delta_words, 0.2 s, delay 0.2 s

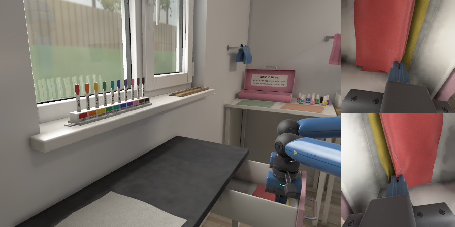R 420 471 816, -1 100 0, -90 -1 44, 4. L 342 471 657, -1 100 1, 90 2 -44, 2. Base. Camera 1163, 0 23 97, 100 0 0

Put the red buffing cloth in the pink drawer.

R right 0 tipaway 0 open 23 L right 0 tipaway 0 open 27 B500500500
